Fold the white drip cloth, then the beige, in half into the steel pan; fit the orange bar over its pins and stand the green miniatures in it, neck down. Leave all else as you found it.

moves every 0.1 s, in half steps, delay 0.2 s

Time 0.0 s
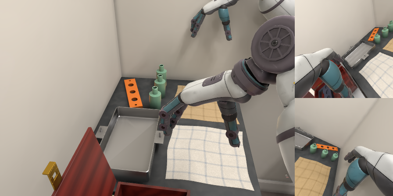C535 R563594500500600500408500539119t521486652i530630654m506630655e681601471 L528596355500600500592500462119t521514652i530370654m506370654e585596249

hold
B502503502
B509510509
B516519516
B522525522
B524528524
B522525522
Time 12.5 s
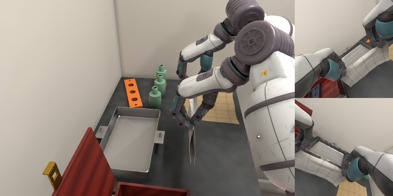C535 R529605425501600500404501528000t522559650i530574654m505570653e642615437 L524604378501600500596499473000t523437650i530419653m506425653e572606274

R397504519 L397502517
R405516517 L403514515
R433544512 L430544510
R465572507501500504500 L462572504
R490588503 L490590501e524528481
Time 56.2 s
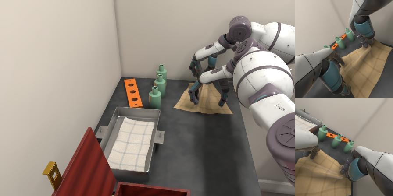C535 R558640493500600500407500536000t507559649i526560654m505581653e689612456 L559644455499600500594501465074t521486653i530391655m506394654e569586329

L495490495500512500500t500497500i500504500e484488486
L495490497499510498500t500496500i500503500e484488488
L497492497499510498500t500501500i500501500e489490489
L497496497t500498500i500502500m500501500
L498496499t500501500i501500500m500499500
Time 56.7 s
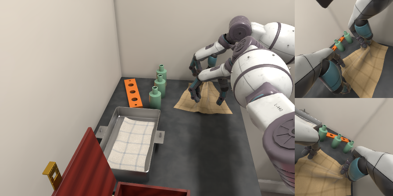C535 R558640493500600500407500536000t507559649i526560654m505581653e689612456 L557641454499600500589500455060t521482653i530402655m506402654e565583325

L500500500502502499500i500499500m500499500
Li500499500
L500500500500500500500
L495506505t500503500i500497500m500497500
L484520517500502500500
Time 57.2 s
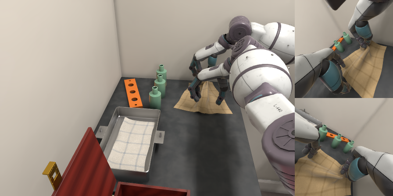C535 R558640493500600500407500536000t507559649i526560654m505581653e690612456 L557641453499600500588501453061t521483653i530401655m506401654e565583324

L479530522t500502500i500498500m500498500
L480534520
L487532514
L493530506502502499500
L498526501
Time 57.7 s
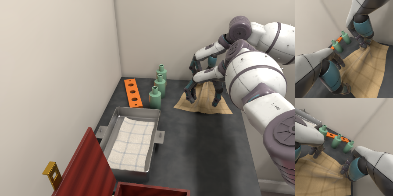C535 R558640493500600500407500536000t507559649i526560654m505581653e689612456 L553647458500600499588500452066t521485653i530399655m506399654e568584329

L499526498e504504499
L500520500e502502501
hold
hold
hold
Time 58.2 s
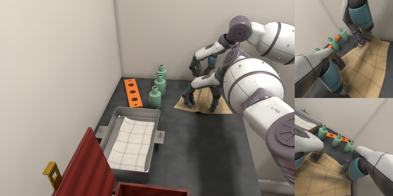C535 R558640493500600500407500536000t507559649i526560654m505581653e689612456 L553652458500600500587501451066t521486653i530399655m506400654e569585328

Lm500499501
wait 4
Lt500496500i500503500m500503500
Lt500495500i500505500m500505500
Li500505500
Lt500495500i500505500
Li500505500m500500501
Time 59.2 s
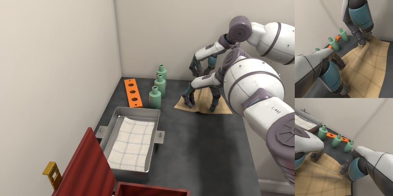C535 R558640493500600500407500536000t507559649i526560654m505581653e690612456 L553652458499600500587501451062t521484653i530403655m506401654e569585329

Lt501495500i500505500m500499500
Li500505500
Lt500495500i500505500
Li500506500
Lt500495500i500501500
Lt500495500
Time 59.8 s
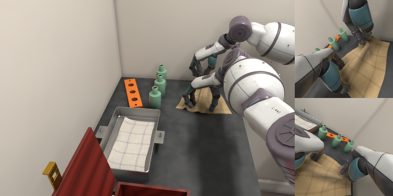C535 R558640493500600500407500536000t507559649i526560654m505581653e689612456 L553652458500600501587501451057t521481653i530406655m506401654e569585328

hold
Lt501495500
Lt501495500
hold
Lt501489499i500509499m500503500
Lt502477495i500516497m500507499
Lt503468492i500522495m500511498
Lt503473492i500518495m500511498
Lt501485495i500512497m500511498
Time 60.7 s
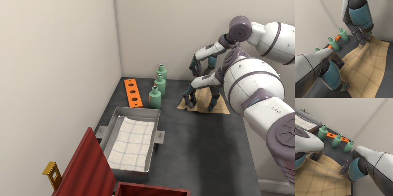C535 R558640493500600500407500536000t507559649i526560654m505581653e690612456 L553652458500600500587500451033t522464651i530417653m506404654e569586328

Lt500492498i500508498m500509499
Lt500493499i500508499m500507500
Lt500492498i500509498m500505500
Lt500490497i499512497m500505500
Lt501488496i499513496m500505499
